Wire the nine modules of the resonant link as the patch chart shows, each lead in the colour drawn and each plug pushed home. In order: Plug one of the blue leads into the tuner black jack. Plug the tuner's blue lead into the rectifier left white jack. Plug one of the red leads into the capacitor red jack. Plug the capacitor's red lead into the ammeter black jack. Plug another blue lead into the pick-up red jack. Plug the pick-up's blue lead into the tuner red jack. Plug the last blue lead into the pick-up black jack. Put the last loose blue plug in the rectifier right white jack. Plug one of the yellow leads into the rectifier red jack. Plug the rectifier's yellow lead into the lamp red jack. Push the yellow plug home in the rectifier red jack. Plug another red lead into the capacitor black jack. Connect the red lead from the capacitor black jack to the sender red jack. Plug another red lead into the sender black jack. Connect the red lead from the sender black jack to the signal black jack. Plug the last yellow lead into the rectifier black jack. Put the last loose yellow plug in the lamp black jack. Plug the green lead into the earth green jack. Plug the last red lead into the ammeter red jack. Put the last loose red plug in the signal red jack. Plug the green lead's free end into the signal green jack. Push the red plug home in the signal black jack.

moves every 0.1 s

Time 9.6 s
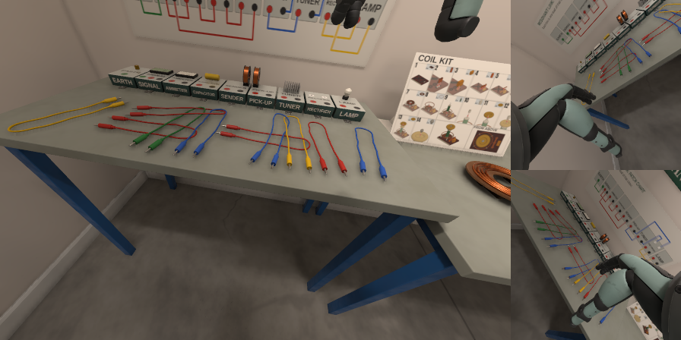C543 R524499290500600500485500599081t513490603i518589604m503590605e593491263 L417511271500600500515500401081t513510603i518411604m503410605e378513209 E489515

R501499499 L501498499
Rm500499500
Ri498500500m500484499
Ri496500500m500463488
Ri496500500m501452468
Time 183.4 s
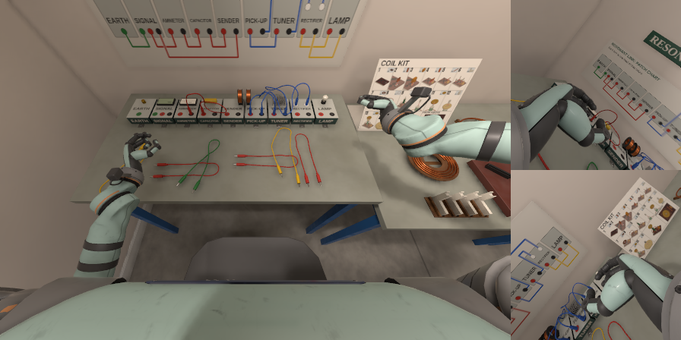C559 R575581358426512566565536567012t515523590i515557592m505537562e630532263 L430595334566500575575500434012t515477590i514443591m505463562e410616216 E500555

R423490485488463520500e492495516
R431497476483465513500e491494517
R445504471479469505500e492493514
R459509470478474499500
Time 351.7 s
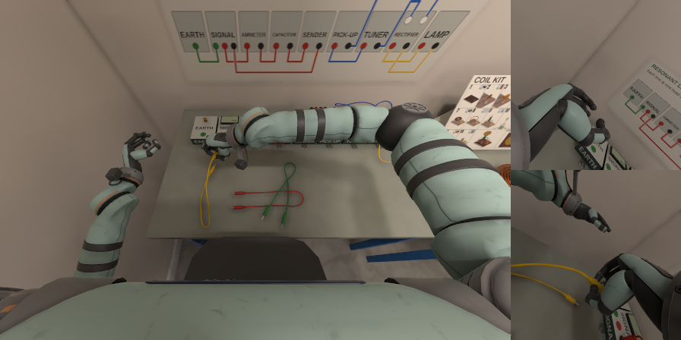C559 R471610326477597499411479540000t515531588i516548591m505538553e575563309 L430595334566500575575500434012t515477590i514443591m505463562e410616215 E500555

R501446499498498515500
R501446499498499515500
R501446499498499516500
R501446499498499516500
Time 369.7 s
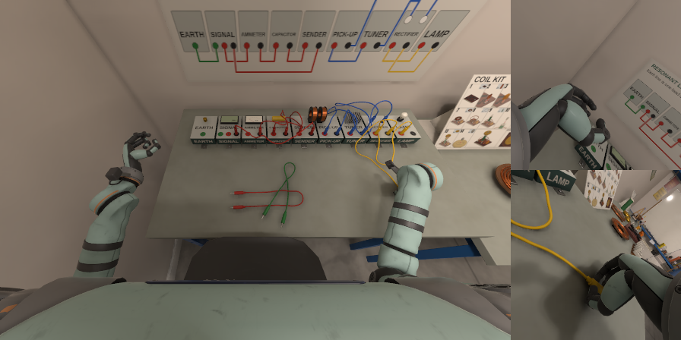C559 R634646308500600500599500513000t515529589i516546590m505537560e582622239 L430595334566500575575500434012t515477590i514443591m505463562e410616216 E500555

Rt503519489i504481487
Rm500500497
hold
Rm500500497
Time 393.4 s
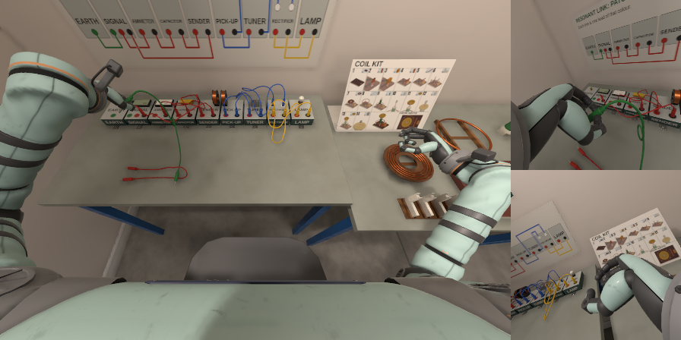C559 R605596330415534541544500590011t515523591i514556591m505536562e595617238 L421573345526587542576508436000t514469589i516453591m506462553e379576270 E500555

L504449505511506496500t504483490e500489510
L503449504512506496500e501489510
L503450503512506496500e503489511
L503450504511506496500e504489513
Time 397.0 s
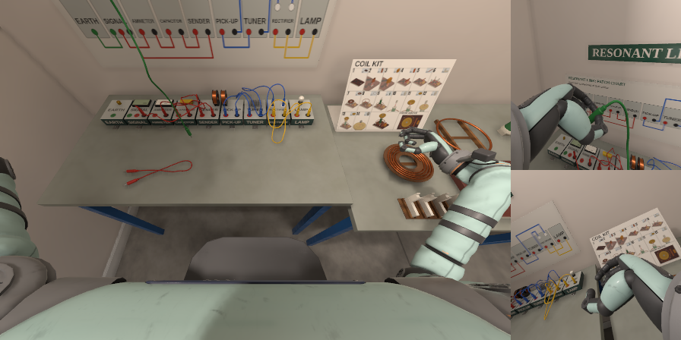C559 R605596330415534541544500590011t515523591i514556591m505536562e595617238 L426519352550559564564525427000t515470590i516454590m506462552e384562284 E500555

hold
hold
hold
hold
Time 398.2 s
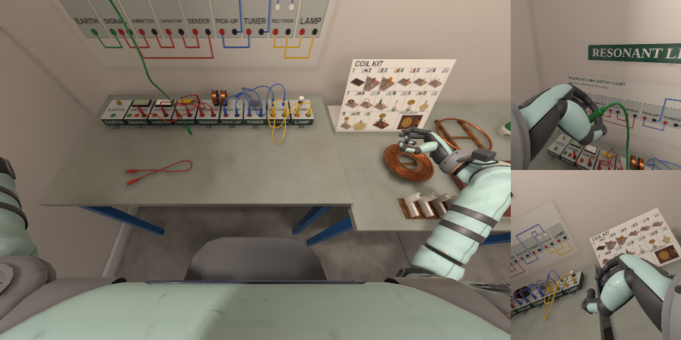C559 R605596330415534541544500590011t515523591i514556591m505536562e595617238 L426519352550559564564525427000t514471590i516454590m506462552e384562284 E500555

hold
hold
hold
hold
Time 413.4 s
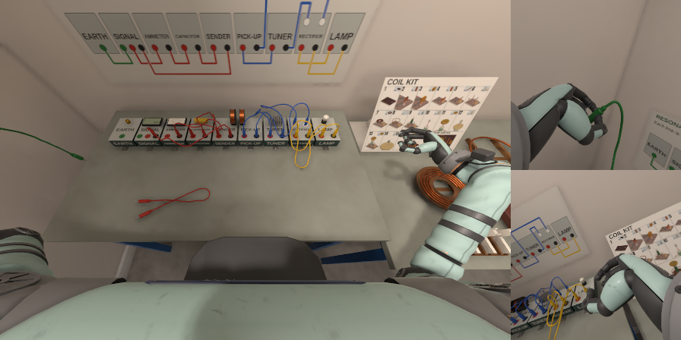C559 R605596330415534541544500590011t515523591i514556591m505536562e595617239 L363521305504529596593534486000t515470589i516453591m506462552e382591258 E500555

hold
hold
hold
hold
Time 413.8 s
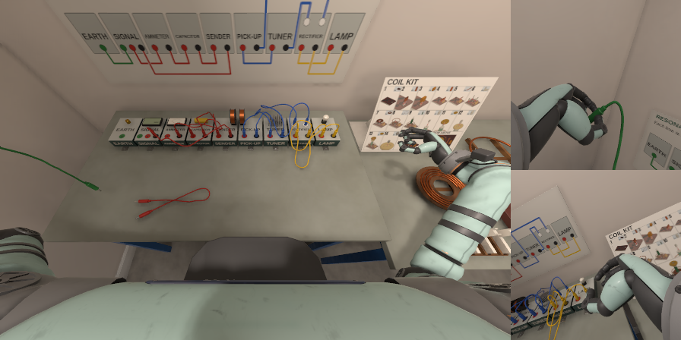C559 R605596330415534541544500590011t515523591i514556591m505536562e595617239 L363521305504529596593534486000t515470589i516453591m506462552e382591258 E500555

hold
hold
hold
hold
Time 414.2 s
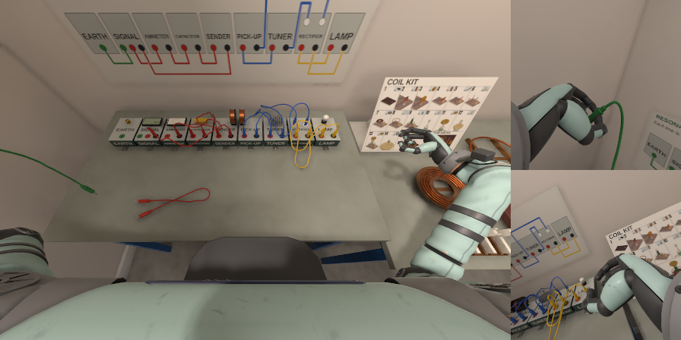C559 R605596330415534541544500590011t515523591i514556591m505536562e595617239 L363521305504529596593534486000t515470589i516453591m506462552e382591258 E500555

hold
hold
L500498498502501500500
L501499498505503500500
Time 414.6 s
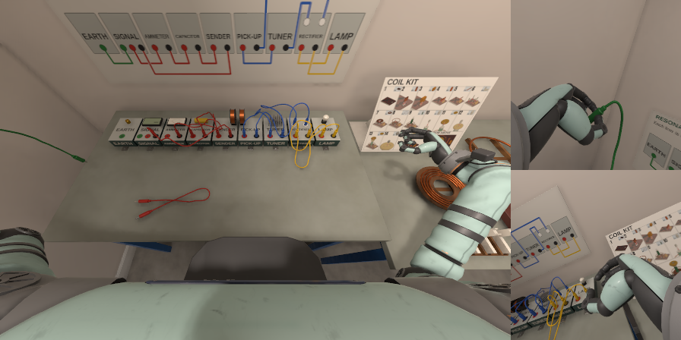C559 R605596331415534541544500590011t515523591i514556591m505536562e595617239 L363521305504528596593534486000t515470589i516453591m506462552e383591259 E500555

L501503500507505500500
L501509503508507500500
L501521507504508499500
L500533511499508498500e527525503
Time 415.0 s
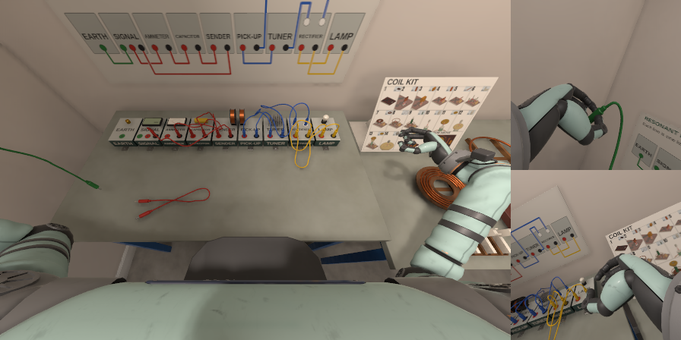C559 R605596330415534541544500590011t515523591i514556591m505536562e595617239 L364526307514519597592535480000t515470589i516453591m506462552e391599262 E500555

L500541515496508497500e528525501
L501545517494508497500e527523497
L501546518493508497500e526520496
L500545520494508496500e526516499
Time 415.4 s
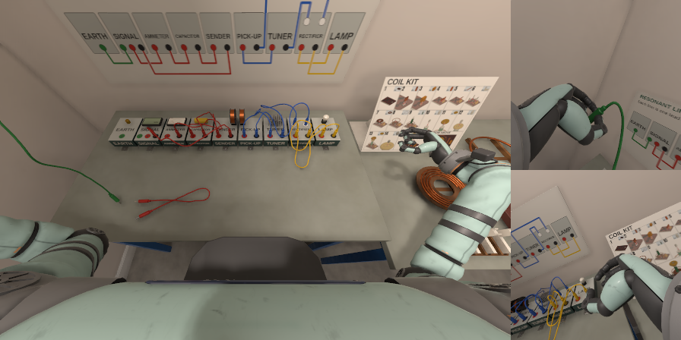C559 R605596330415534541544500590011t515523591i514556591m505536562e595617239 L364546315527526593590529466000t515470589i516453590m506462552e403609261 E500555

L500544524496507495500e526513504
L501542528497506494500e526510508
L501539531497506494500e524506511
L501538533498505494500
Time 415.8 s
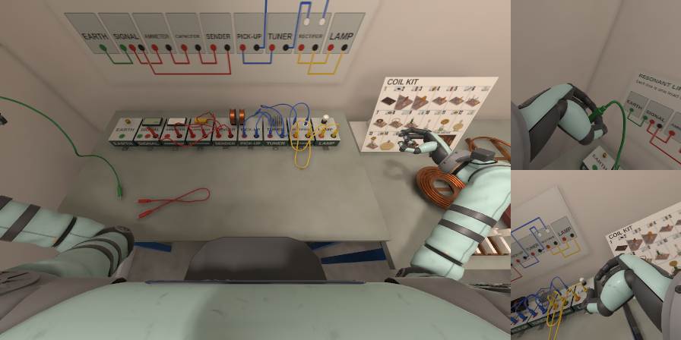C559 R605596331415534541544500590011t515523591i514556591m505536562e595617239 L365566328539528588588519456000t515470589i516453590m506462552e415614264 E500555

L501539533499505493500
L501539533499505493500
L501538533499504493500e514499514
L500537533500503493500e514497516
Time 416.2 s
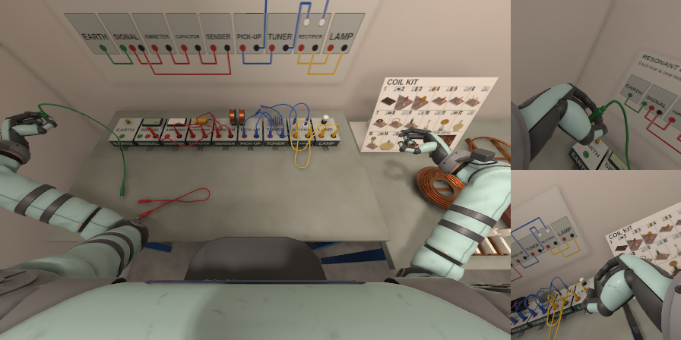C559 R605596330415534541544500590011t515523591i514556591m505536562e595617239 L366583343548524584585509449000t515470589i516453590m506462552e422614269 E500555

L501537535502501493500
L501535536504499493500
L501534534504499493500
L500533531504498494500
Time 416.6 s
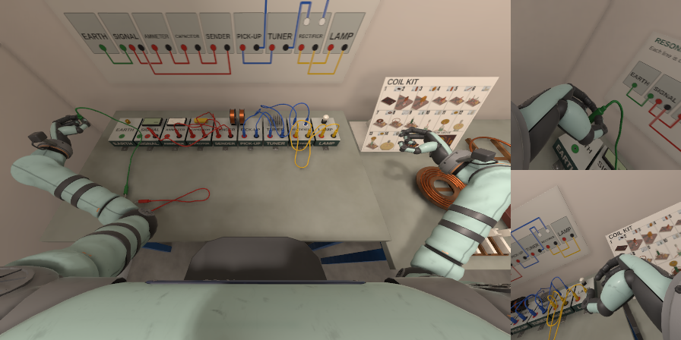C559 R605596330415534541544500590011t515523591i514556591m505536562e595617238 L367600359552515584585502447000t515470589i516454590m506462552e426612275 E500555

L499530525503498496500e502492513
L499526518501498498500
L499525513
L499524511
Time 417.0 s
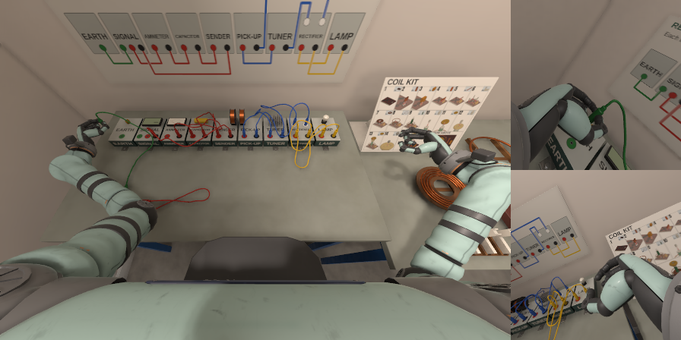C559 R605596330415534541544500590011t515523591i514556591m505536562e595617238 L367613368551510585586500449000t515470589i516454590m506462552e426610279 E500555

L499522510
L500520509
L500515507
L500509504
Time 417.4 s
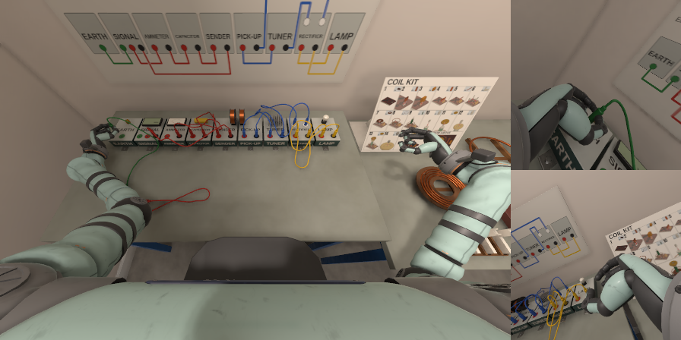C559 R605596330415534541544500590011t515523591i514556591m505536562e595617238 L367622372551510586586500449000t515470589i516454590m506462552e423608280 E500555

L499503501
hold
hold
hold
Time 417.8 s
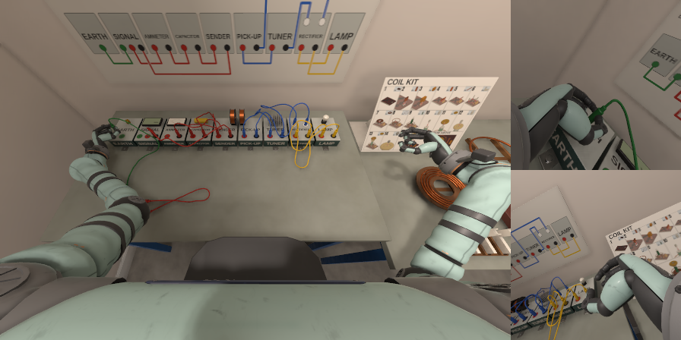C559 R605596330415534541544500590011t515523591i514556591m505536562e595617238 L367624373550511586586500449000t515470589i516454590m506462552e422607281 E500555

L500502499
L500505499
L500507499
L500507499
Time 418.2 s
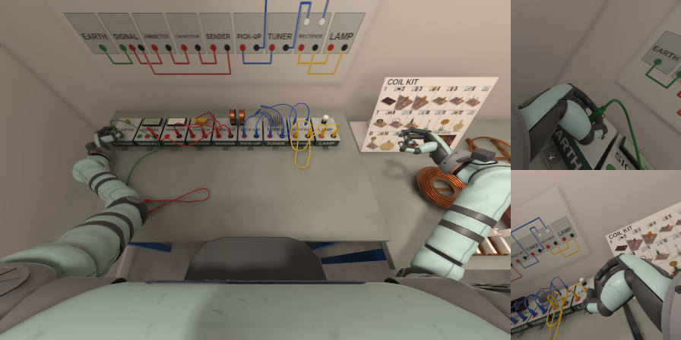C559 R605596330415534541544500590011t515523591i514556591m505536562e595617238 L367627373550510586586500449000t515470589i516454590m506462552e421607281 E500555

L500506499
L500504499
hold
hold
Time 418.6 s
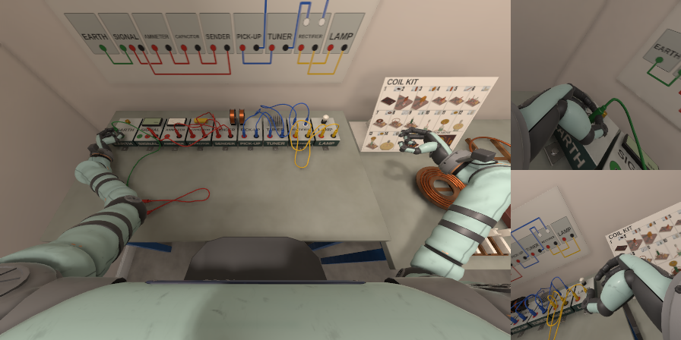C559 R605596330415534541544500590011t515523591i514556591m505536562e595617239 L367628373550510586586500449000t516470590i516454590m506462552e420607281 E500555

hold
hold
hold
L499501499496500502500
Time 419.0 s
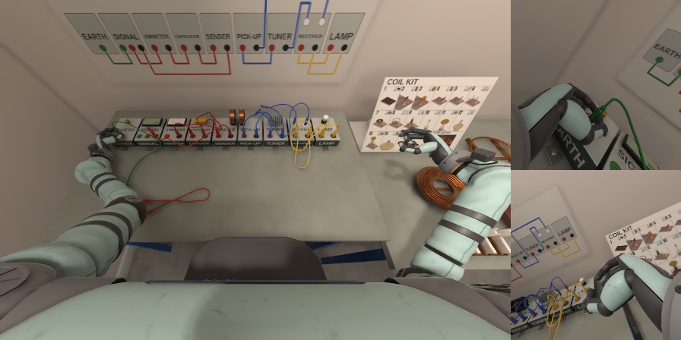C559 R605596330415534541544500590011t515523591i514556591m505536562e595617239 L367628373550511586586500449000t516470590i516454590m506462552e420607281 E500555

L499502498492500504500
L498503498488500506500
L498505498487500507500
L498507498491500505500
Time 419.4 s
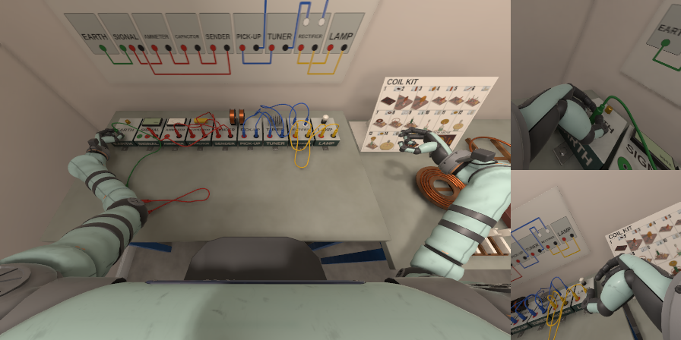C559 R605596330415534541544500590011t515523591i514556591m505536562e594617239 L366630373548530582586500449000t516470589i516454590m506462552e421608280 E500555

L498508498495500503500
L499510498
L500512498
L499512499
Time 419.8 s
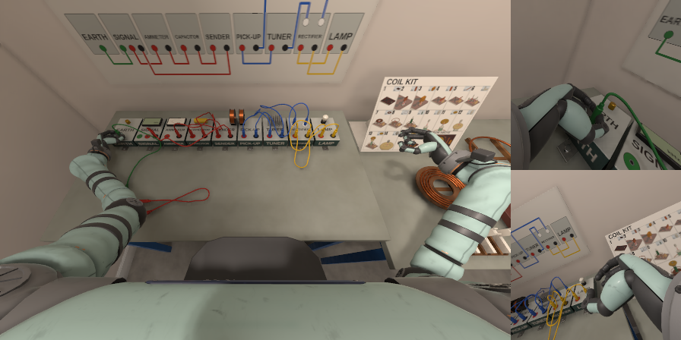C559 R605596331415534541544500590011t515523591i514556591m505536562e594617239 L366633373548533582586501449000t518471590i516454590m506462552e420607280 E500555

L499509498
L500509498t500480488i504517489
hold
hold
hold
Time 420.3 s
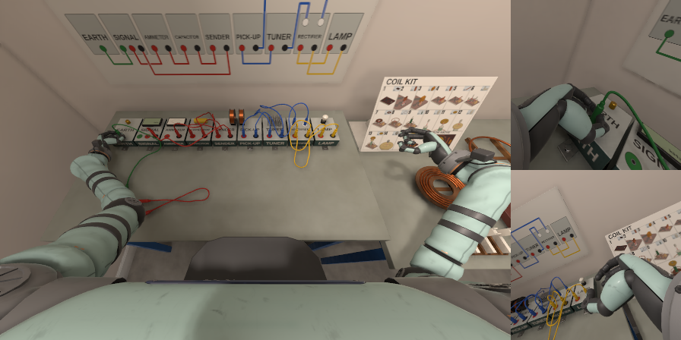C559 R605596331415534541544500590011t515523591i514556591m505536562e594617239 L365633374548533582586501449000t518470590i516454590m506462552e419607280 E500555

L500503498e504500502
L501499498t499485491i503514491e506501502
L501499499t500495497i501506497
Lt500501500i500501500
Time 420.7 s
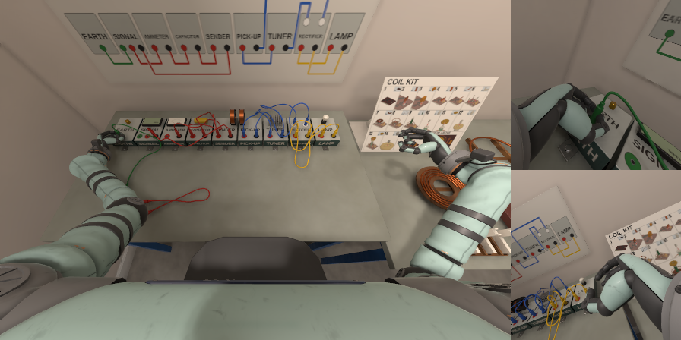C559 R605596330415534541544500590011t515523591i514556591m505536562e594617239 L366633373548533581586500449000t518470590i516453590m506462552e421607280 E500555

Lt501501500i500499500
Lt500501500i500499500
L501499499t500502499i500498499
Lt499506500i499494499m500500502
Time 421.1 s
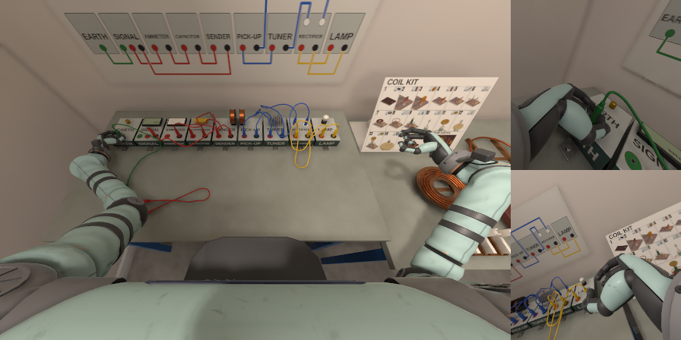C559 R605596330415534541544500590011t515523591i514556591m505536562e595617239 L366633373548533581586500449004t519473590i515451591m506462552e421607280 E500555

Lt497507501i499492500m500501505
Lt497503501m500503506
Lt497501500i499497501m500500506
Lt498499500i500500501m500499506
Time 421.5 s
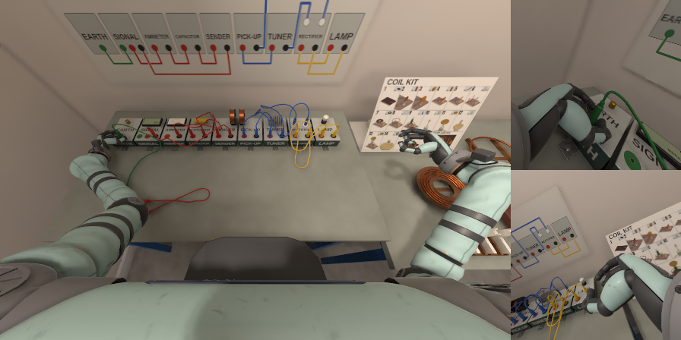C559 R605596330415534541544500590011t515523591i514556591m505536562e595617238 L366633373548533581586500449012t516478591i514443591m506464558e421607280 E500555

L498497496m500499506
L496495493m499499506
L493492487m500500503
L491489481m500500499
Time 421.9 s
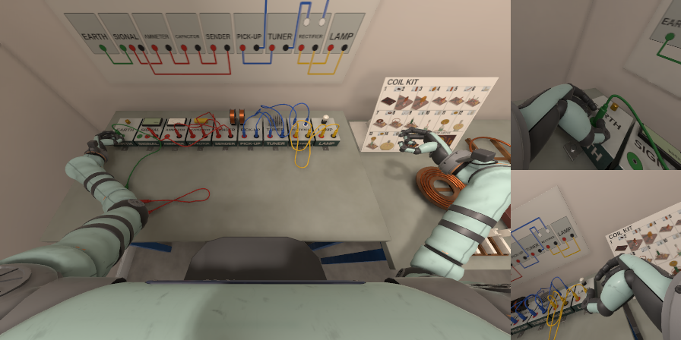C559 R605596330415534541544500590011t515523591i514556591m505536562e595617238 L365632370548533581586500449012t515477590i515444592m505463565e421608278 E500555

L490484477
L491479475
L493475473m500500499
L494472472
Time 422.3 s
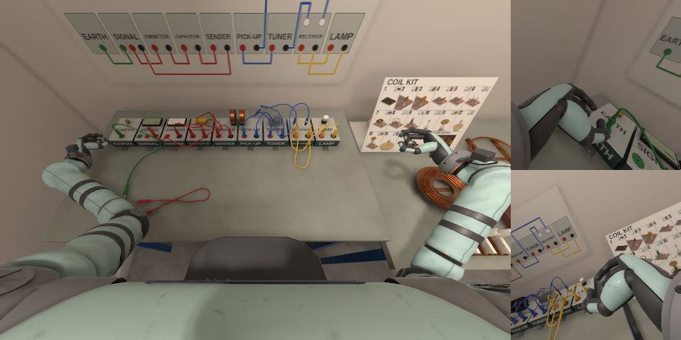C559 R605596330415534541544500590011t515523591i514556591m505536562e595617239 L361623359548533581586500450011t515477591i515444592m505463563e422612273 E500555

L495470473e500506491
L496467474e499504493
L498463476e496502493
L498459479e492500494
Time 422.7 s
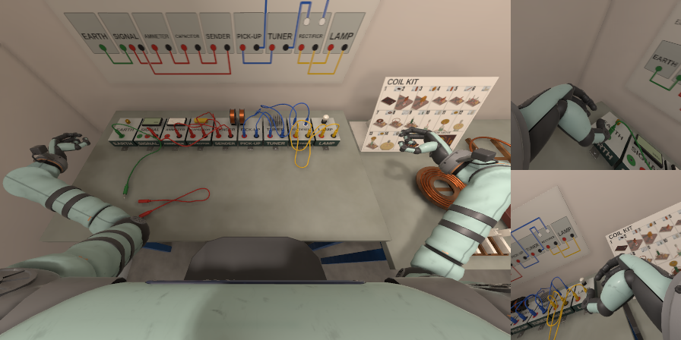C559 R605596330415534541543500590011t515523591i514556591m505536562e595617239 L359609348547533582586500450011t515477591i515444592m505463563e421614269 E500555

L499458482e490499496
L500461485e489498498
L500470490e490497499
L500481493e493497499
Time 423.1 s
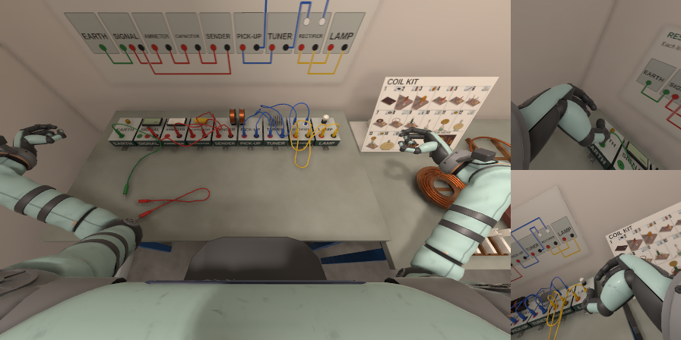C559 R605596330415534541544500590011t515523591i514556591m505536562e595617239 L359593342547533581586500450011t515477591i515444592m505463563e417613268 E500555

L500490496
hold
hold
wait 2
L500498499
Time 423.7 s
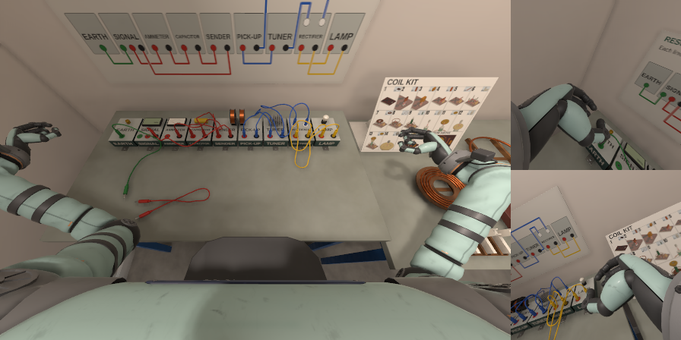C559 R605596330415534541544500590011t515523591i514556591m505536562e595617239 L359591341548533581586500449011t515477591i515444592m505463563e417613268 E500555

L497495497500500502500
L493487494498499507500e486499490
L489476490495497515500e474498478
L490466487493497522500e463494468
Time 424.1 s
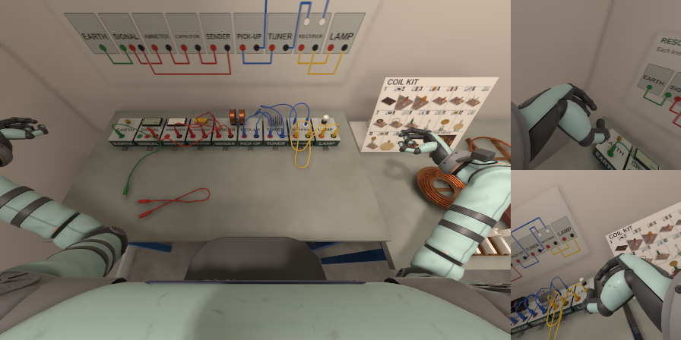C559 R605596330415534541543500590011t515523591i514556591m505536562e595617238 L355584338539544581587512451011t515477591i515444592m505463563e410613263 E500555

L498461489490499528500e454487459
L512464495488503532500e448478451
L531477501486508534500e447467446
L549501504482514534500e450456445
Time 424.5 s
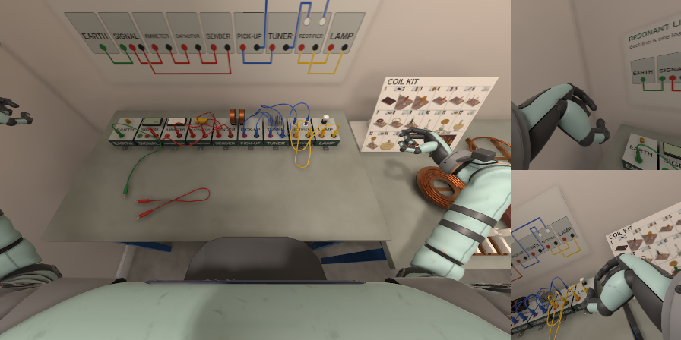C559 R605596330415534541543500590011t515523591i514556591m505536562e595617239 L363574337514573567569541440011t515477591i515444592m505463563e389603243 E500555

L563528501479519531500e456445449
L569554490476523525500e462438456
L567572472473525518500e470436468
L559577455472524512500e478439479
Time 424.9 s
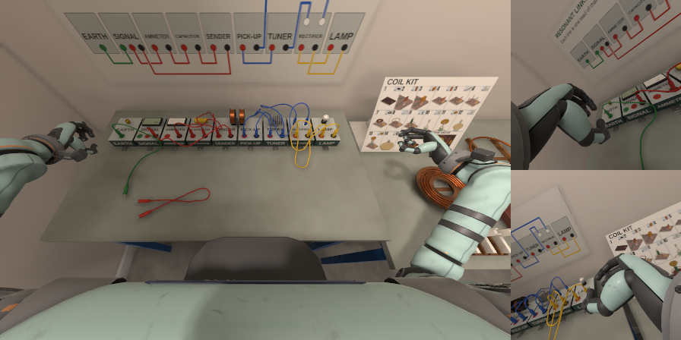C559 R605596331415534541543500590011t515523591i514556591m505536562e595617239 L388596331501593538534535413011t515477591i515444592m505463563e372578225 E500555

L548571445473521506500e484443489
L536558443476516502500e489452496
L525540452482511500500e493464500
L514521469488507499500e497479502
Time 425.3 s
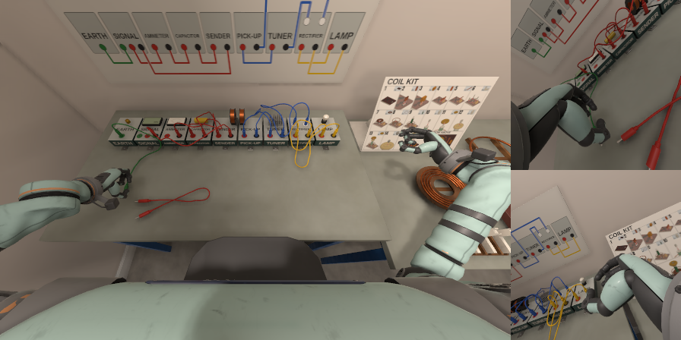C559 R605596330415534541544500590011t515523591i514556591m505536562e595617239 L404623305499600503508503400011t515477591i515444592m505463563e367559222 E500555

L505507486e498488501
hold
hold
hold
